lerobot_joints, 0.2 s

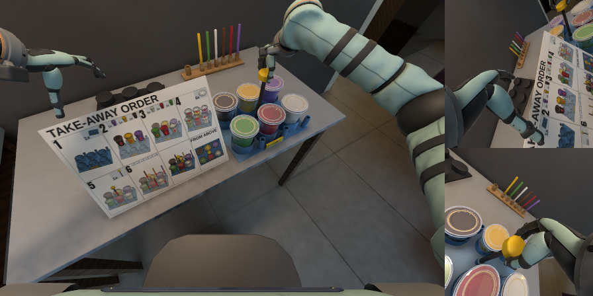R joints 75 44 -51 83 82 -88 66, 623 -135 236, -1 0 -100, 98 18 -1, 40, tips 11 9 104, 21 62 105, 6 63 105. L joints 63 102 -41 129 110 -74 59, 417 294 325, 0 -1 -100, -97 24 0, 81, tips 13 24 95, 18 -102 96, 3 -103 97. Torso joints 287. Base. Head 0 52. Camera 111 1 583, 55 0 -83, 0 -100 0
{"right_j1.pos": 74.9, "right_j2.pos": 44.1, "right_j3.pos": -51.0, "right_j4.pos": 83.0, "right_j5.pos": 81.8, "right_j6.pos": -88.4, "right_j7.pos": 66.2, "right_grip.pos": 50, "right_thumb_x.pos": 11.3, "right_thumb_y.pos": 9.5, "right_thumb_z.pos": 104.2, "right_index_x.pos": 20.6, "right_index_y.pos": 61.9, "right_index_z.pos": 105.0, "right_middle_x.pos": 5.6, "right_middle_y.pos": 62.8, "right_middle_z.pos": 105.4, "left_j1.pos": 63.4, "left_j2.pos": 102.2, "left_j3.pos": -41.0, "left_j4.pos": 129.1, "left_j5.pos": 110.0, "left_j6.pos": -73.6, "left_j7.pos": 59.1, "left_grip.pos": 100, "left_thumb_x.pos": 12.6, "left_thumb_y.pos": 24.1, "left_thumb_z.pos": 95.3, "left_index_x.pos": 18.0, "left_index_y.pos": -102.4, "left_index_z.pos": 96.2, "left_middle_x.pos": 3.0, "left_middle_y.pos": -103.0, "left_middle_z.pos": 96.6, "t1.pos": 286.9, "forward.pos": 0.0, "left.pos": 0.0, "turn_left.pos": 0.0, "pan.pos": 0.0, "tilt.pos": 51.6}

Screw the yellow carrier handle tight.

{"right_j1.pos": 79.6, "right_j2.pos": 40.5, "right_j3.pos": -57.1, "right_j4.pos": 82.3, "right_j5.pos": 80.8, "right_j6.pos": -105.6, "right_j7.pos": 102.8, "right_grip.pos": 32, "right_thumb_x.pos": 14.4, "right_thumb_y.pos": 21.5, "right_thumb_z.pos": 103.2, "right_index_x.pos": 19.3, "right_index_y.pos": 54.2, "right_index_z.pos": 103.6, "right_middle_x.pos": 5.0, "right_middle_y.pos": 52.9, "right_middle_z.pos": 102.7, "left_j1.pos": 63.4, "left_j2.pos": 102.5, "left_j3.pos": -40.9, "left_j4.pos": 129.2, "left_j5.pos": 110.1, "left_j6.pos": -73.5, "left_j7.pos": 59.0, "left_grip.pos": 100, "left_thumb_x.pos": 12.6, "left_thumb_y.pos": 24.3, "left_thumb_z.pos": 95.2, "left_index_x.pos": 17.7, "left_index_y.pos": -102.3, "left_index_z.pos": 96.4, "left_middle_x.pos": 3.4, "left_middle_y.pos": -103.0, "left_middle_z.pos": 97.0, "t1.pos": 286.8, "forward.pos": -0.1, "left.pos": 0.0, "turn_left.pos": 0.0, "pan.pos": -0.1, "tilt.pos": 51.6}
